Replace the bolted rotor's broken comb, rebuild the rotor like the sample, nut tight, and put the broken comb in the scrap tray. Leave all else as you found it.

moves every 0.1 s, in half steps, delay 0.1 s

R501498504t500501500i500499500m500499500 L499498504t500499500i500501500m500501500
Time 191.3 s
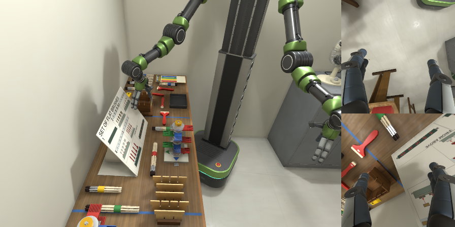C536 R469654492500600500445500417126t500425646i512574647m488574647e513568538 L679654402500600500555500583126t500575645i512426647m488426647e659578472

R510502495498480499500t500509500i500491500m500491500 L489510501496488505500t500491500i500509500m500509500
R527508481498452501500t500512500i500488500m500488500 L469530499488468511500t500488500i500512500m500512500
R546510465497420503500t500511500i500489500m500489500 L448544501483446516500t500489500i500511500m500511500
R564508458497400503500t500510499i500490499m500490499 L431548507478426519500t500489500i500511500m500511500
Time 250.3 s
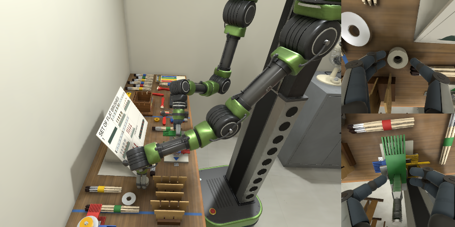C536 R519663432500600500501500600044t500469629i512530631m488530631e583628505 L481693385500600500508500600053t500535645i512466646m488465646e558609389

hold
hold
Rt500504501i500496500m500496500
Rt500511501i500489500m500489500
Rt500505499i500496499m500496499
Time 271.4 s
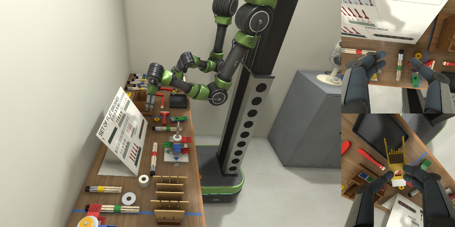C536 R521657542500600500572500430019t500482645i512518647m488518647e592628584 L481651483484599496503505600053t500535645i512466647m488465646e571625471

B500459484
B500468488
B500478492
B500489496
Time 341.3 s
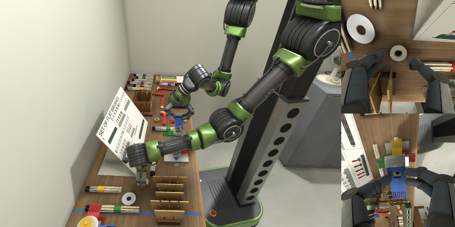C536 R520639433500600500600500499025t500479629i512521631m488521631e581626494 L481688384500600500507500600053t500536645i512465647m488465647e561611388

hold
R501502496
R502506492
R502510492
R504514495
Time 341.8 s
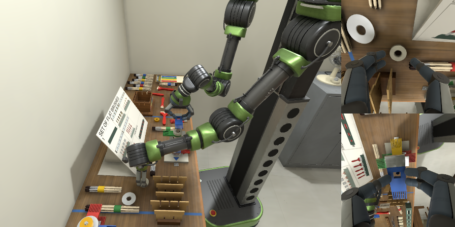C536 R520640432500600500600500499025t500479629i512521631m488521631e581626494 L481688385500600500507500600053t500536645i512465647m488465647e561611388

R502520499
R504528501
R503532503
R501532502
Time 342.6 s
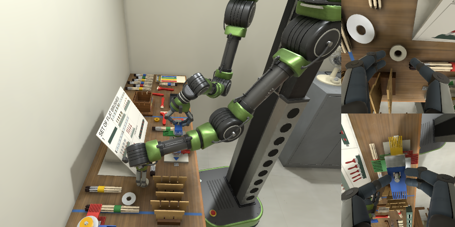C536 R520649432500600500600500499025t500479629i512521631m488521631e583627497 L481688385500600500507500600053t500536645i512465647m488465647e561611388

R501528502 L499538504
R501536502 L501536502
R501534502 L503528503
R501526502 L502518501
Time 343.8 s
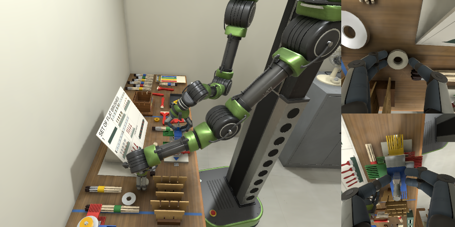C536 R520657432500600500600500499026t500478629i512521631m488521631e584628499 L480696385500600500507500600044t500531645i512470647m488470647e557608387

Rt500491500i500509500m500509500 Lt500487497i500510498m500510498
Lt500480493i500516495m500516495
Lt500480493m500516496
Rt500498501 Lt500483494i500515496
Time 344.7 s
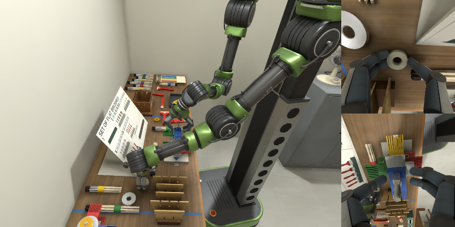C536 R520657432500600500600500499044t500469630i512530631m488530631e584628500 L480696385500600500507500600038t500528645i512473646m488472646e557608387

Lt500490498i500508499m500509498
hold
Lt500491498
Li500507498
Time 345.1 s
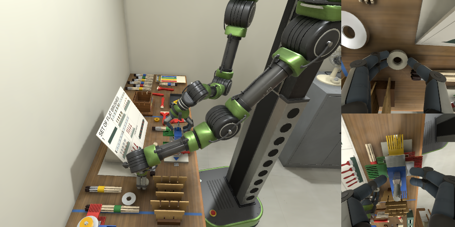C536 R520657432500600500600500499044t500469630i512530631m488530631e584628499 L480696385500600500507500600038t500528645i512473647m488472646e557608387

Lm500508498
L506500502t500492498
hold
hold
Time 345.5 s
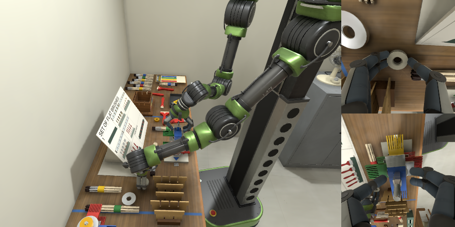C536 R520657432500600500600500499044t500469630i512530631m488530631e584628499 L481696385500600500507500600038t500528645i512473646m488472646e557608387

hold
hold
R502496501 L502494501t500490498
R502490501 L502488501
R502484501 L501478502
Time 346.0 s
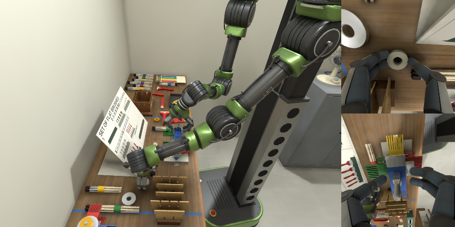C536 R520657432500600500600500499044t500469630i512530631m488530631e584628499 L481696385500600500507500600038t500528645i512473646m488472646e558608388

R502476507500504500500 L501466502
R504468530499516502500 L497442497502498501500
R508466559499532502500 L491416495504494501500
R513484591499548502500 L495398503504488501500
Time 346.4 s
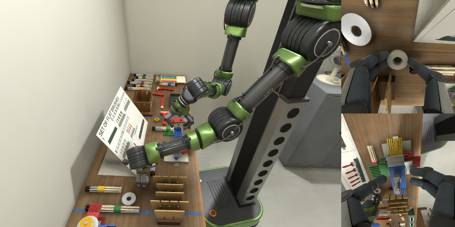C536 R520653434500600500600500494044t500469630i512530631m488530631e584628499 L480690385500600501507499600038t500528645i512473646m488472646e560610388

R516510615500558500500 L503388518504484501500
R519538633502566501500 L522388538502478501500t500489497i500508498m500509498
R519556639502572501500 L542388556502476501500t500488497m500510498
R520568644502574501500 L560392572500472500500t500487497i500510498m500511498
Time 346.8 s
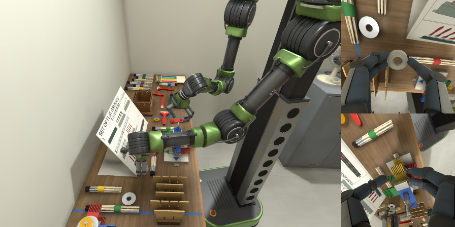C536 R523655453500600499592500461044t500469630i512530631m488530631e590628508 L481671388498600502497498600038t500528645i512473646m488472646e565614390

R522576644500576500500 L572394582499472498500
R520582644500576500500 L578400588499470498500
R521584640502576499500 L582402591499470498500i500509498
R520584637502574499500 L585408594499470498500t500489497m500510497
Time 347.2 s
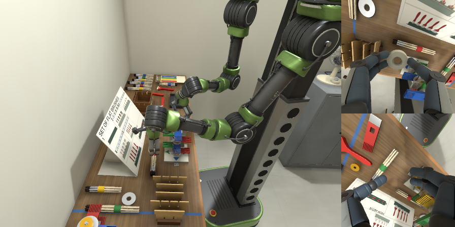C536 R526668478500600499566499425044t500469630i512530631m488530631e601628519 L493653401498600501480498598038t500528645i512473647m488472647e578621396

R520580631502570501500 L588414597499470496500i500508498
R517574618502564501500 L590428599501472496500t500490497
R516562601502556501500 L592442600501472498500m500509498
R510540565502536501500 L588466599501474498500
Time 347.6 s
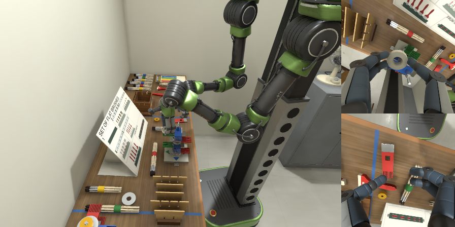C536 R529682499500600499530499405044t500469630i512530631m488530631e611626520 L507639418500600500463500593038t500528645i512473646m488472646e588625401

R507520533502518501500 L581486593500478500500t500488497i500509498m500510498
L557498563500486500500t500490498i500508498
L530502532t500492498i500506498m500508498
hold
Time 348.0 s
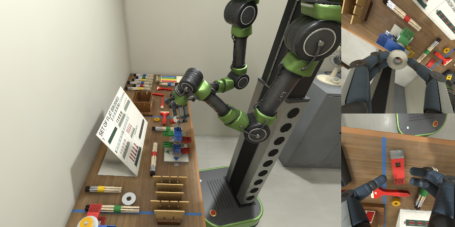C536 R530686506500600500518500402044t500469630i512530631m488530631e614626519 L519637432499600500452500588038t500528645i512473646m488472646e599627405

L504500501i500506499
Lt500491498i500507499
Lt500490498m500509498
hold
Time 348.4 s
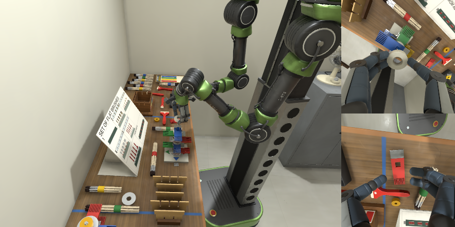C536 R529686506500600500519500402044t500469630i512530631m488530631e614626519 L520637432500600500452500588038t500528645i512473647m488472646e600627405

hold
R502498499 Lt500491498
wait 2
R502512499 L500522500m500508498
R504528499 L498544499
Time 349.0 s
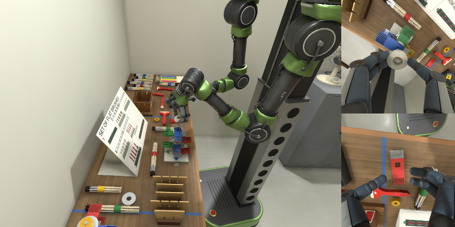C536 R530686506500600500519500402044t500469630i512530631m488530631e614626519 L520637433500600500452500588038t500528645i512473647m488472646e600627405

R504540499500502500500 L499558498t500492498
R506544500 L501558498
R504544499 L502550499
R504544499 L502542499
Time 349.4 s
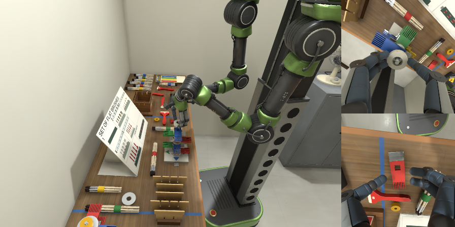C536 R530691505500600500518500402044t500469630i512530631m488530631e613626519 L519645432500600500452500588038t500528645i512473647m488472646e604628404

R502536501 L502532501
R502528501 L502522501t500493499i500505499m500506499
R500516500 L502512501t500498500i500502500m500502500
R502508501 L502506501t500501500i500499500m500499500
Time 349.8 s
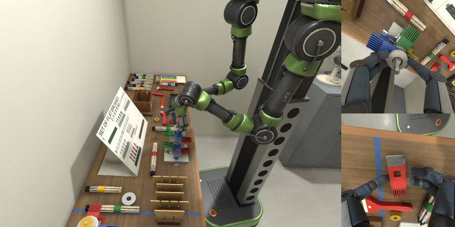C536 R530698505500600500518500402044t500469630i512530631m488530631e612626518 L519651432500600500452500588038t500528645i512473647m488472646e607628403

L502502501t500502500i500498500m500498500
R502500501 Lt500503500i500497500m500497500
Lt500504500i500496500m500496500
Rt500509500i500491500m500491500 Lt500505500i500494500m500495500
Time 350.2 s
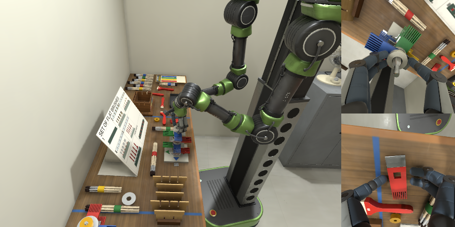C536 R530699505500600500518500402044t500469630i512530631m488530631e612626518 L519652432500600500452500588043t500530645i512471647m488470647e607628403

Rt500503499i500498499m500498499
Rt500509496i500493497m500493498 Lt500503500
Rt500505500i500494500m500495500 Lm500499500
Rt500504501i500495501m500496501
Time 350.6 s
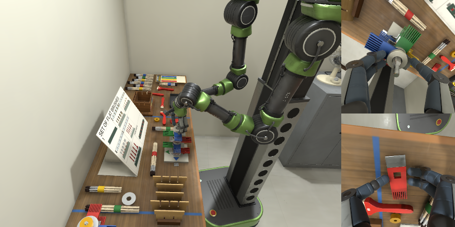C536 R530699505500600500518500402034t500475629i512525630m488526630e612626518 L519652432500600500452500588052t500535645i512466647m488465647e607628403

Rt500503502i500496501m500496501
Rt500502499i500498499m500498499
Rt500508495i500493496m500494497
Rt500513492i500490495m500490495
Rt500512494m500491496
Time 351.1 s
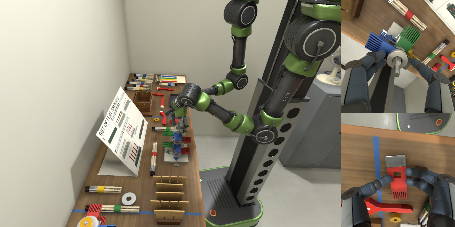C536 R530699505500600500518500402025t500479629i512521631m488522630e612626518 L519652432500600500452500588053t500536645i512465647m488465647e607628403

Rt500513493i500489495m500490495
R502498499
R502496499
hold
R502494501
R502494501
R502494501
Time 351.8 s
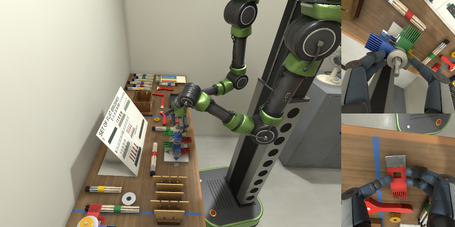C536 R530699505500600500518500402025t500479628i512521631m488522630e612626518 L519652432500600500452500588053t500536645i512465647m488465647e607628403

R502494501
hold
R502494501
hold
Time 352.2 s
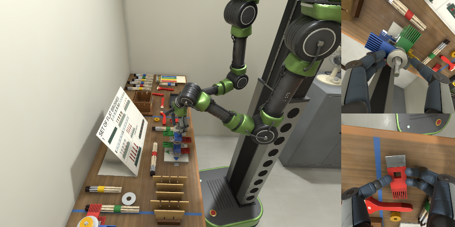C536 R530698505500600500518500402025t500479628i512521631m488522630e612626518 L519652432500600500452500588053t500536645i512465647m488465647e607628403

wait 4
L502500499
hold
hold
R501494498 L502492499
R501488498 L502484499
R501478498 L502472499
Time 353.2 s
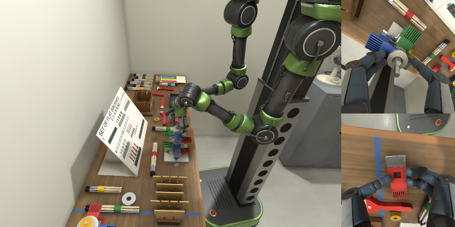C536 R530698505500600500518500402025t500479628i512521631m488522630e613626518 L519652432500600500452500588053t500536645i512465647m488465647e607628403

R502472499498502499500 L501466498500498500500
R502470494492520500500 L489468486500492500500
R500472487484540499500 L474478469501486498500t500504500i500496500m500496500
R499476477477558500500 L459492446499478498500t500508500i500492500m500492500
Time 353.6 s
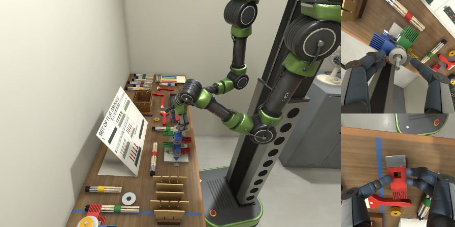C536 R530694505500600499515499401025t500479628i512521631m488522630e613626518 L519647432500600500451500587053t500536645i512465647m488465647e605628404

R498478470473570500500 L446504430499470498500
R502480465470578504500 L437516417498466499500
R504480464469584507500 L431524409500464500500
R510482459470588510500 L429530402500462500500
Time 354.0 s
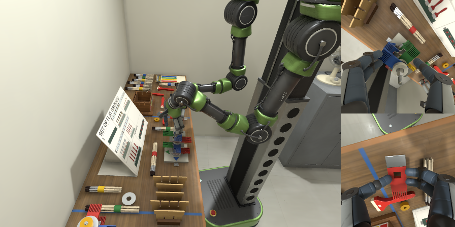C536 R530690499494598482472481406025t500479628i512521631m488521630e611626516 L509648419501600500436501577068t500543645i512458647m488458647e597627402

R512482458471590512500 L427534399499460502500
R512480453475592514500 L424540398499460502500
R511476449478594512500 L423544400499460502500
R508470444483594509500 L421548400499460502500
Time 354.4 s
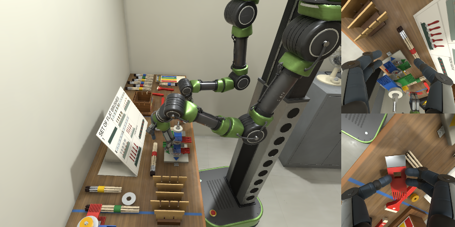C536 R531687493478594474435466432025t500479628i512521631m488521630e615625516 L498653404501600501422501562069t500543645i512458647m488458647e592626400

R505464441486594506500 L422550402498460501500
R501458440489594503500 L424554405498462501500
R499452439488594499500 L425558407498462501500
R497444439490592493500 L429564415498464501500
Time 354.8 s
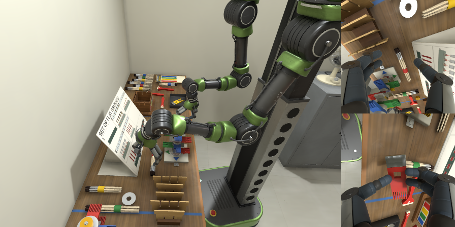C536 R531682483461591484412458479025t500479628i512521631m488521630e617624521 L484662387502600501409501543069t500543645i512457647m488458647e582623396

R495438438488588490500 L434570420498464501500
R493434440489584486500 L442576427499466502500
R488430440489582486500 L453578432499470504500
R488426440490578485500 L466578440497474503500
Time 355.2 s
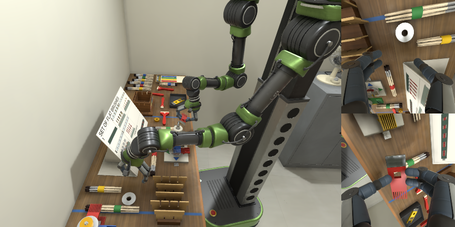C536 R530672473460592500412462530025t500479628i512521631m488521630e610626521 L472674373502600501403502522069t500543645i512457647m488458647e572618391

R486422442488576484500 L477572451497478503500
R484418441489572482500 L488550469497484503500
R482416442487568481500 L496526486
R482414442487564481500
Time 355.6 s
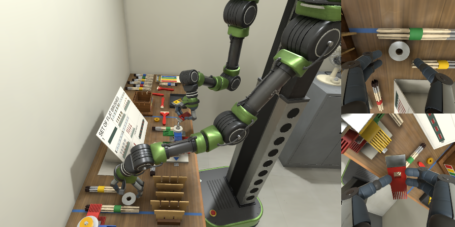C536 R527659462472595510432473568025t500479628i512521631m488521630e599628515 L467686364501600500400501509069t500543645i512457647m488458647e566614387

R480416442485562481500
R478422439485560481500 L503498503500500500500
R479430436484558483500
R479444431484554483500
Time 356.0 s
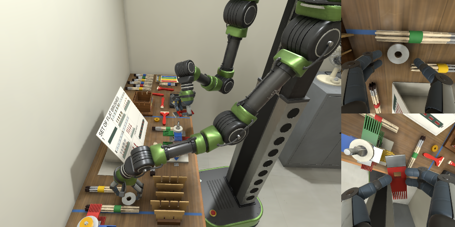C536 R524645452486599510459486590025t500479628i512521631m488521630e587628507 L467688363500600500400500507069t500543645i512457647m488458647e565614387

R480460427486552485500
R481484423487548488500
R485504425488542492500
R491510447491528495500 L502498501
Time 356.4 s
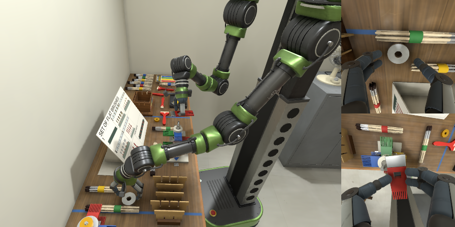C536 R520638440498600504488496599025t500479628i512521631m488521630e578627500 L467688363500600500400500507069t500543645i512457647m488458647e566614387

hold
hold
hold
R501498502
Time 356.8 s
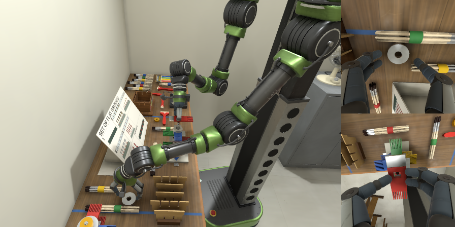C536 R519639432500600501501499600025t500479628i512521631m488521630e577626498 L467688363500600500400500507069t500543645i512457647m488458647e565614387

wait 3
R501498502 L501498502
hold
hold
R506504500
R513508500
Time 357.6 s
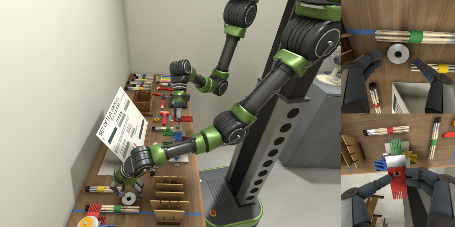C536 R519639433500600500501500600025t500479628i512521631m488521630e577626498 L467688363500600500400500507069t500543645i512457647m488458647e565613387

R513512500
R508516500
R504522501
R502528501
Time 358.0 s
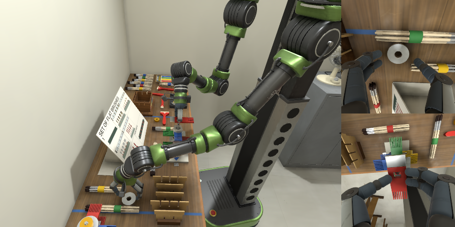C536 R520641432500600500501500600025t500479628i512521631m488521630e578627499 L467688363500600500400500507069t500543645i512457647m488458647e565613387

R502532501
R502532501 L501500502
R504526501 L501514504
R503522503 L501530504
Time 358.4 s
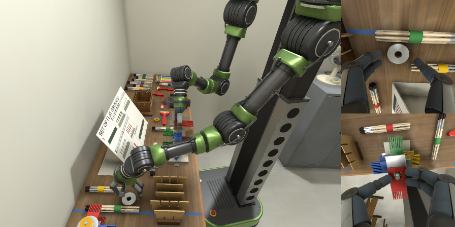C536 R520646432500600500501500600025t500479628i512521631m488521630e580627500 L467688363500600500400500507069t500543645i512457647m488458647e565613387

R501518502 L501538504
R501518502 L499534502
R502516501 L499526502
R500512500 L500518500
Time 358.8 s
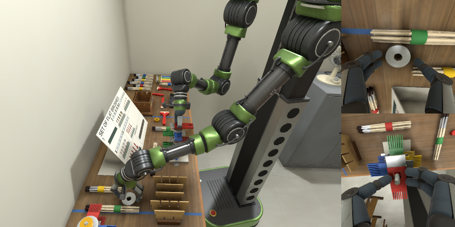C536 R520650432500600500501500600025t500479628i512521631m488521630e581627501 L467693364500600500400500507069t500543645i512457647m488458647e563612387

hold
L502504501
hold
R501500502t500509496i500491497m500492497 Lt500496500i500504500m500504500
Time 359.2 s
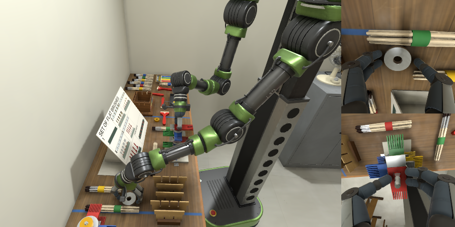C536 R520652432500600500501500600025t500479628i512521631m488521630e582628502 L466696364500600500400500507069t500543645i512457647m488458647e562611386

Rt500503499i500497499m500497499 Lt500495500i500505500m500505500
R499500502t500499500i500501500m500501500 Lt500495500m500505500
Rt500498500i500503500m500503500 Lt500495500i500505500m500505500
Rt500496500i500504500m500504500 Lt500495500i500505500m500505500
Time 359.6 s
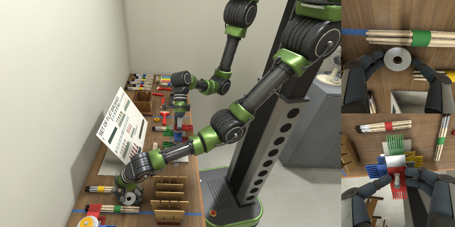C536 R520652432500600500501500600026t500479629i512521631m488521630e582628502 L466696364500600500400500507061t500539645i512461647m488461647e562611386

Rt500491500i500508500m500508500 Lt500499500i500501500m500501500
Lt500492499i500506499m500506499
Rt500494501 Lt500481496i500514497m500514497
Lt500473492i500521495m500521495
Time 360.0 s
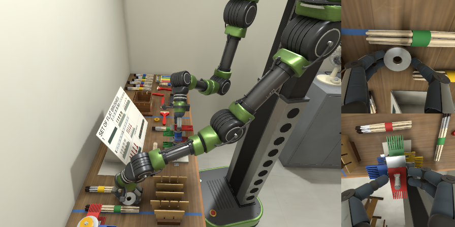C536 R520652432500600500501500600039t500472629i512528631m488528630e582628502 L466696364500600500400500507055t500536645i512464647m488464647e562611386

L502498501t500478494i500518496m500518496
Lt500480495m500518497
Lt500483496i500515497m500516497
Lt500485497m500514498
R504494501 Lt500486497i500514498m500513498
R504486501 L501498502t500487498i500513498
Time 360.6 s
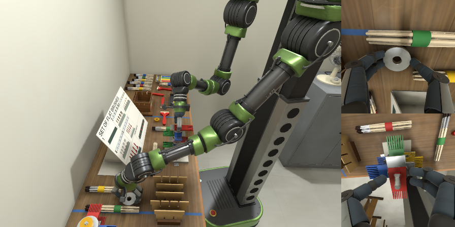C536 R520652432500600500501500600044t500469630i512530631m488530630e582628502 L466696364500600500400500507051t500534645i512465646m488465646e562611386

R502476501 Li500512498m500512498
R501468502 Lt500488498
R501474502 Lm500511498
Li500511498
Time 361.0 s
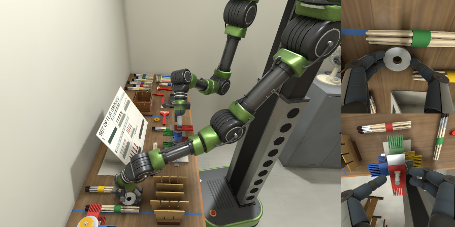C536 R520649432500600500501500600044t500469630i512530631m488530630e581627501 L466696364500600500400500507052t500534645i512465646m488465646e562611386

R502494501500502500500
hold
hold
hold
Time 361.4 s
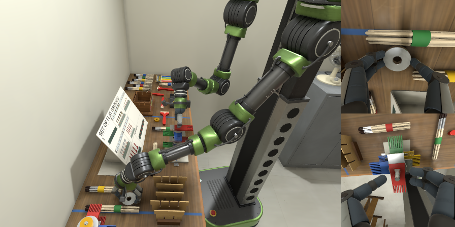C536 R520647432500600500501500600044t500469630i512530631m488530630e580627501 L466696364500600500400500507052t500534645i512465646m488465646e562611386

Rt500498502i500502502m500502502
Rt500488510i500511510m500511510
Rt500472516i500527516m500527516
Rt500463513i500533513m500533514
Rt500469506i500528507m500528507
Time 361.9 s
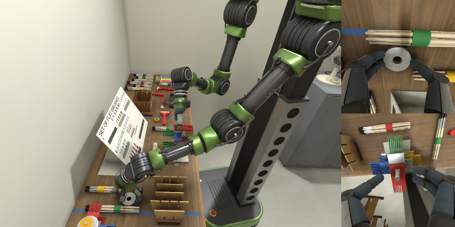C536 R520647432500600500501500600068t500457639i512542641m488542640e580627501 L466696364500600500400500507052t500534645i512465646m488465646e562611386

Rt500483501
Rt500492499i500510499m500510499
hold
hold
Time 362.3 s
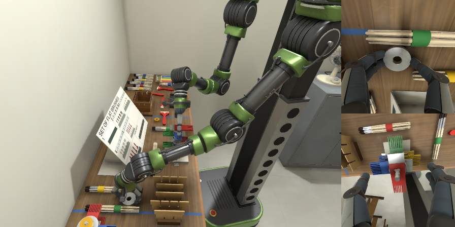C536 R520647432500600500501500600126t500426646i512570647m488570647e580627501 L466696364500600500400500507052t500534645i512465646m488465646e562611386

R510488522501486504500t500509500i500491500m500490500
R518476545503470509500t500513500i500488500m500487500
R526466568506456514500t500512500i500488500m500488500
R527464579508450517500t500511500i500489500m500489500
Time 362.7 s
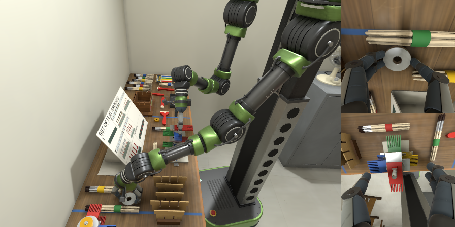C536 R521646435498600501495499600115t500433646i512565647m488565647e582628502 L466696364500600500400500507052t500534645i512465646m488465646e562611386

R521472585509448519500t500512500i500489500m500489500
R514484587510448522500t500512500i500488500m500488500
R503506582512452524500t500511500i500489500m500489500
R496528576514454525500t500511500i500488500m500488500 L502498501
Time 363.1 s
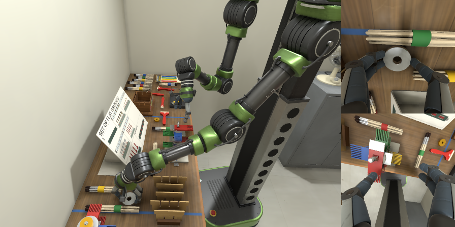C536 R524641449486599503466492594088t500447646i512552647m488551647e587628507 L466696364500600500400500507052t500534645i512465646m488465646e562611386

R488550567517452526500t500512500i500488500m500488500
R484566560520450525500t500512500i500488500m500488500
R480576555520444523500t500512500i500488500m500489500 L502494501
R476582553523440521500t500504499i500497499m500497499 L502488501
